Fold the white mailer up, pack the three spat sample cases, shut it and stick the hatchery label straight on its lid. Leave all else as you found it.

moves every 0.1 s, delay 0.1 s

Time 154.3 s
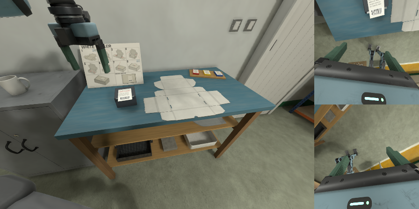C540 R645537289500600501598500482110e629496215 L443536339499600500598501481110e393498283

hold
R500497500 L500497500e501495498
R500491499e501494499 L500491499e503483494
R500482499501500500500e501487498 L500482499501500500500e504472490
R500476499e500482499 L500475499e506467490
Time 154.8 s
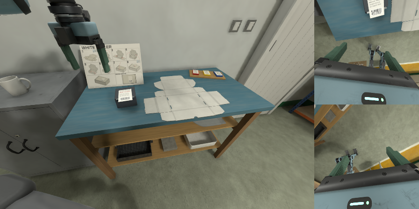C541 R645536290500600501598501482110e629497216 L443536339499600500598501481110e394498283

R500471499e498478500 L500470499e507466490
R499473500e498477500 L500473500e506469492
R499476500e498477499 L500476500501500500500e504471493
R500477500501500499500e498477499 L500478500e504472493
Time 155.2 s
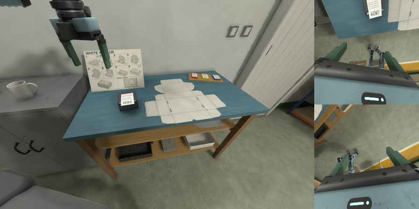C540 R645534293499600501598501482110e629498219 L443534342499600501598501481110e397494282

R500478500e498477498 L500478499e505473494
R500480499e498478499 L500480499e504474495
R500481500e498478500 L500480500e505474495
R500481501e497477501 L500481501e506474495
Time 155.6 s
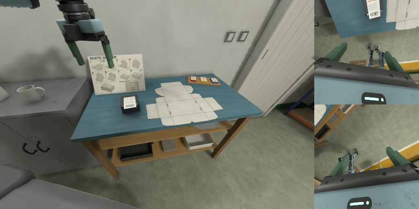C540 R646536298500600502598500481110e629499223 L444535347499600502598501481110e400493284

R500485501499500500500e497478502 L501485502e506476496
R501492502e497482503 L501493502499500500500e506481498
R501501503499500501500e499492504 L501502502498500500500e505491501
Re500500503 L500505502
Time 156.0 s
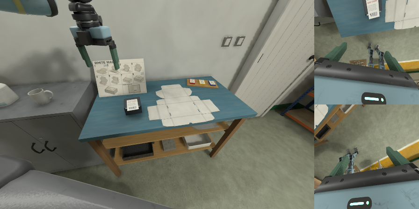C540 R648541305500600501598500481110e630500231 L446540354499600501598501481110e404493290

R500502500499500500500
R500497499
hold
hold
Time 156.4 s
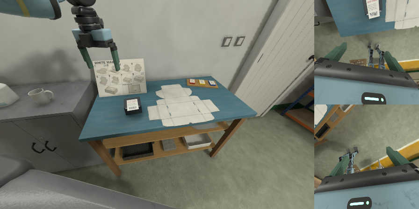C540 R648541305500600500598500481110e629500232 L446541355499600500598501481110e405493290

B502498502
B505494505
B509490509
B512486512
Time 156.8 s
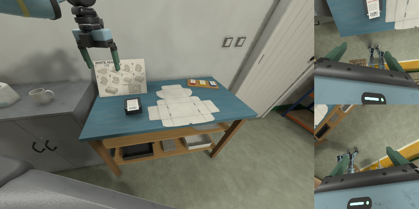C540 R648541305500600500598500481110e629500231 L446541355499600500598501481110e405493290

B515482515
B519478519
B522475522
B524472525
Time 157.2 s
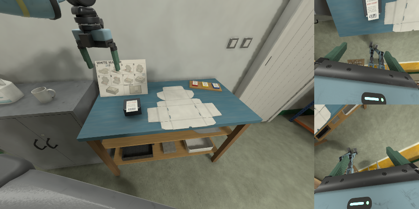C540 R648541305500600500598500481110e628500230 L446541355499600500598501481110e404493291

B527470527
B529467529
B530466530
B532464532
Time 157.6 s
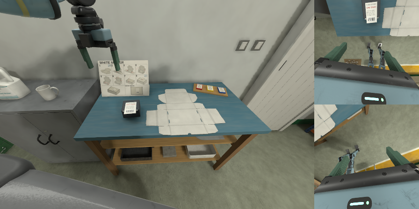C540 R648541305500600500598500481110e627500229 L446541355499600500598501481110e404493290

B533463533
B533462533
B534462534
B533463533
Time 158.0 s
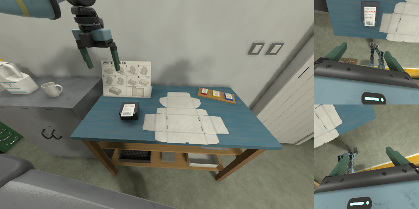C540 R648541305500600500598500481110e627500229 L446541355499600500598501481110e403493290

B533464533
B532465532
B530466530
B528468528
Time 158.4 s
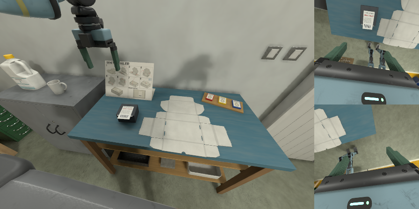C540 R648541305500600500598500481110e627500229 L446541355499600500598501481110e403493290

B525471525
B523474524
B520477521
B517480518
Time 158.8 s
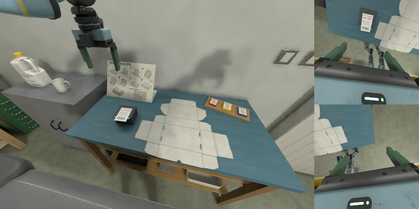C540 R648542305500600500598500481110e628500230 L446541355499600500598501481110e404493290

B514484514
B511488510
B507492507
B503496503
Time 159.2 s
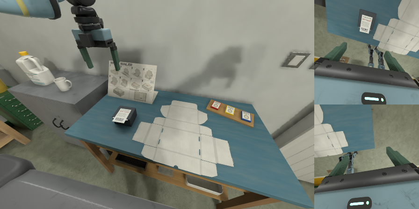C541 R648542305500600500598500481110e628500231 L446541354499600500598501481110e404493290

hold
hold
hold
hold
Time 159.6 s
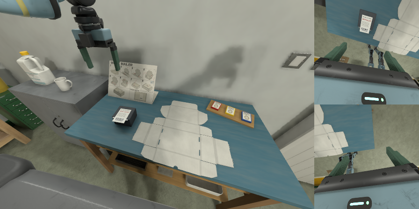C540 R648541305500600500598500481110e629500232 L446541355499600500598501481110e405493290

hold
R500500500
hold
hold
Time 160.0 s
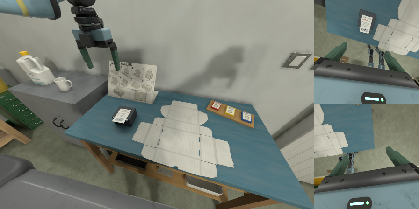C540 R648541305500600500598500481110e629500232 L446541355499600500598501481110e405493290

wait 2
R501500499
R503501496500501500500
R506503491499503499500
R510506485498505499500
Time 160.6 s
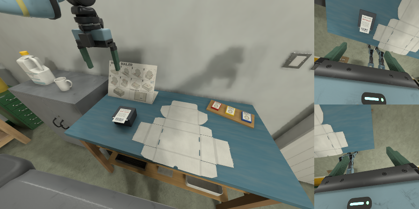C540 R649542304500600500598500480110e630500231 L446541355499600500598501481110e405493290

R514508480498507499500
R516512474498508499500
R517516470497509500500e509508476
R517520467497510500500e509509475
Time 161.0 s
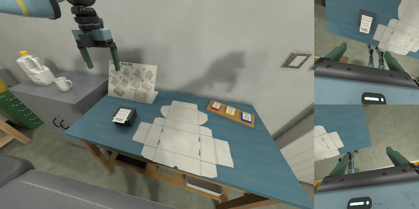C540 R655546295501600497595498470110e633503225 L446541355499600500598501481110e405493290

R515525465496511500500e510514473
R512531464496511500500e512520472
R508535465496511501500e512523473
R502539468495510502500
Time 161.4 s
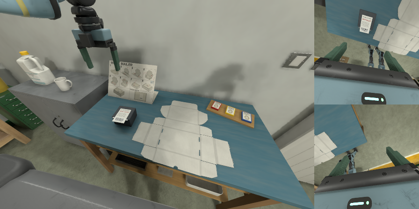C540 R661558280500600492589496455110e637509213 L446541355499600500598501481110e405493290

R495545471495509503500
R488547477496507503500
R481549483496505503500
R474548490496502503500e507538490
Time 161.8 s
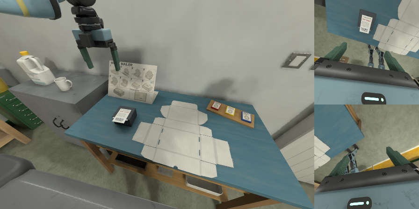C540 R658577269495599486583496445110e642523203 L446541355499600500598501481110e405493290

R467546497497500503500e507544497
R461543504499499503500e505543503
R457537510500497502500e503540507
R453533513501495501500e501539513
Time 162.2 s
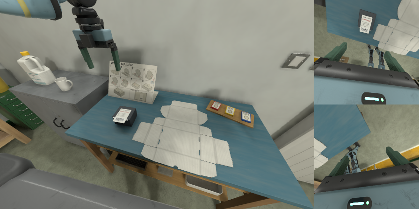C540 R644597270492598483583498445110e645541202 L446542355499600501598501481110e405493291

R450529517502494501500e500536519
R450517521504493500500e499529521
R449515519504492499500e498527525
R452512517504491499500e497523525
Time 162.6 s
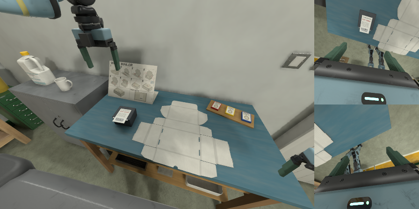C540 R623607276493599486588499453110e645555208 L446541355499600500598501481110e405492290

R455505517505492499500e496518525
R459503514506492499500e495514524
R463502512506493498500e496511522
R469499510505494499500e496508520
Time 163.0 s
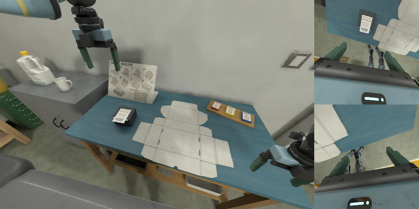C540 R604609283497600493593500464110e643563219 L446541355499600500598501481110e405493290

R474498508504494499500e496506518
R480498505504495499500e496503514
R485498504503497499500e498502509
R491499502
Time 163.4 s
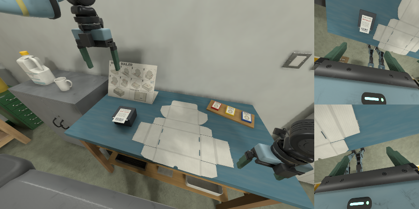C540 R593608286500600499596500471110e642566226 L446541355499600500598501481110e405493290

hold
R499500500
hold
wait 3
L499502500500500501500
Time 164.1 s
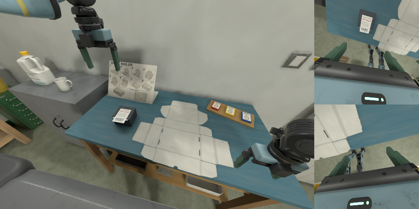C540 R592608286500600500596500472110e641567228 L446541355499600500598501481110e405493290

L497504501501499502500
L495506502501498503500
L492507502502498505500
L490510502503497506500
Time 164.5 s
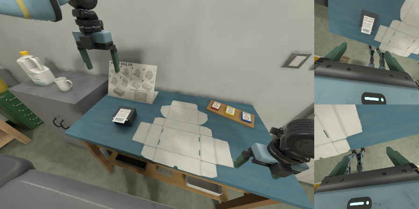C540 R592608286500600500596500472110e641567228 L444543355496600501598504483110e405493290

L489512502503497507500
L487513503503497508500
L486515503504497509500
L484516503505496510500
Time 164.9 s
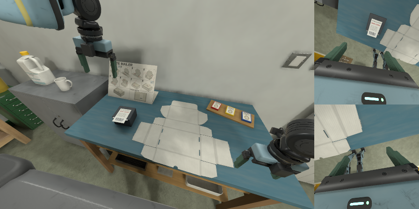C540 R592608286500600500596500472110e641567228 L439548356484599505598516488110e405492290

L482516503506496510500
L480517503507497511500
L478518502507498512500
L478519501507498512500
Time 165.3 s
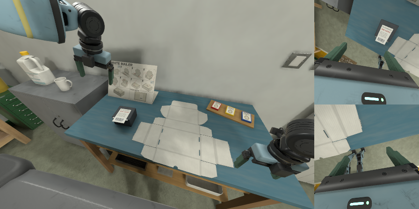C540 R592608286500600500596500472110e641567228 L431556357469594513594532495110e404492289

L478519501508499512500
L477519500509500512500
L477519499509502511500
L478520498509503510500
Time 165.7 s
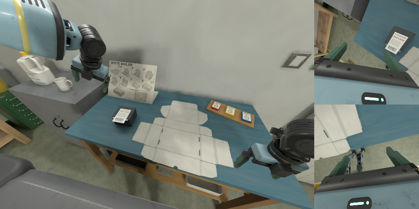C540 R592608286500600500596500472110e641567228 L421564357452585524587549501110e403491288

L479520497508505509500
L480519496507507508500e496498495
L482519495507510507500e496496493
L484519495505513506500e494497492
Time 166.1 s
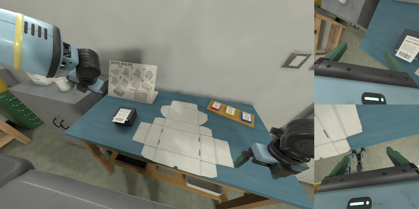C540 R592608286500600500596500472110e641567228 L413572356445575537580560499110e401491286

L486519494502516504500e490498490
L487518494500520503500e487498487
L490516494498526504500e484498483
L493517494495531505500e481500481
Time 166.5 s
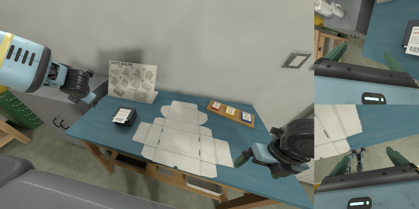C540 R592608286500600500596500472110e641567228 L407580353453570553574565480110e397490281

L496516493493536506500e477502478
L499512493493538507500
L501511492494538507500
L504510490496538508500e475508476
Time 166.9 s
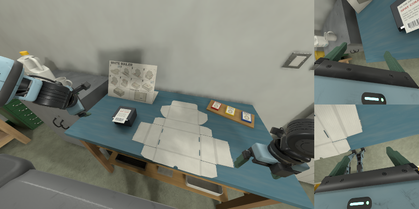C540 R592608286500600500596500472110e641567228 L406587350478573565545566440110e388490273

L506508489499538508500e474512475
L507507487501538509500e474515474
L509507484504538508500e473518473
L513504484507539507500e472523472
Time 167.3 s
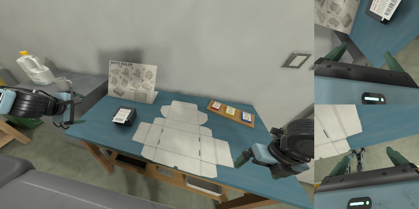C540 R592608286500600500596500472110e641567228 L409590345507573568498568427110e378495262

L515504485510537507500
L517504487513533506500
L519501490514529504500
L522501491515527503500
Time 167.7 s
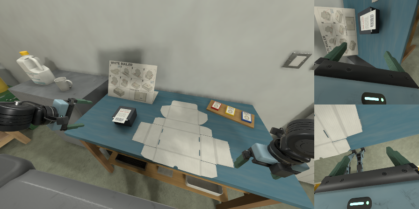C540 R592608286500600500596500472110e641567228 L416592338537564567457576451110e367506251

L526501492516527503500
L530502492517527503500
L534502491518527503500
L537502490519527504500
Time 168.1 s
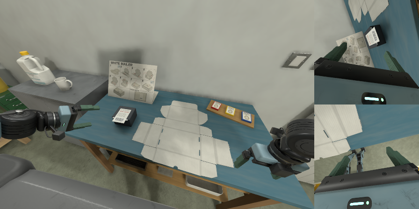C540 R592608286500600500596500472110e641567228 L428592335561551561441581492110e359523246

L539501489520528505500
L542501487521529505500
L543502484522529505500
L543502482522529505500
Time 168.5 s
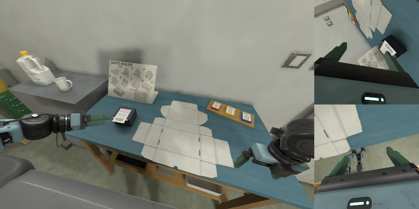C540 R592608286500600500596500472110e641567228 L446593330580539545443571541110e357538249

L542502481523529505500
L540502481524529506500
L538504480525530506500e510520528
L535505479525530506500e512512530
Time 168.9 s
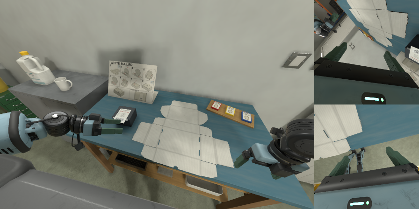C540 R592608286500600500596500472110e641567228 L463594322591536520464545582110e359550259

L535506476529533507500e515508534
L532509476529534508500e516505535
L524510480526530508500e516501531
L518510483525528508500e515496528
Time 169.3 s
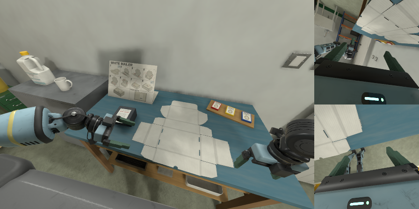C540 R592608286500600499596500472110e641567228 L476597313590543493504507600110e364554272

L514511484524528508500e517494528
L509513487523527509500e517492526
L505512491522527509500e517489524
L502512494521526509500e518486523
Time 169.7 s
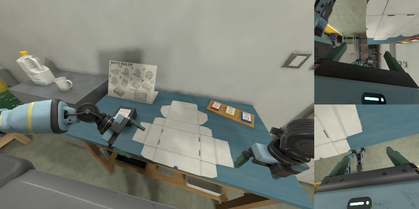C540 R592608286500600500596500472110e641567228 L481602307577559476545476586110e371552284

L499512498521525509500e518484521
L495512500520524510500e517483519
L492510503519523510500e516482516
R500500500 L491508506518522511500e516481515
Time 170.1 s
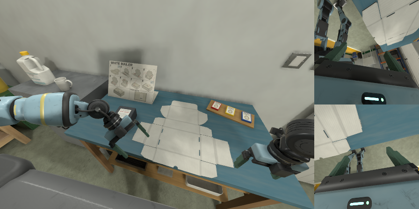C540 R592608286500600499596500472110e641567228 L480607306558577472576463554110e378545292

L489506509516521511500e516479513
L488507510515519511500e515480511
L487504513514518510500e515480509
L487503513513517510500e515480508
